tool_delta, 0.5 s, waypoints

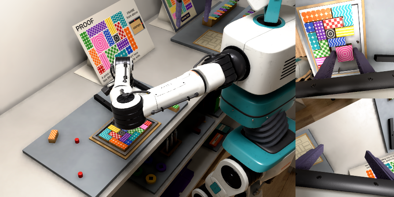R 196 729 1432, -1 100 1, -92 -1 -38, 128. L -89 944 1016, 0 100 0, -81 0 59, 54. Base. Camera 992, 0 63 77, 100 0 0

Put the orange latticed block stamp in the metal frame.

L500501493517499499500 B500500500
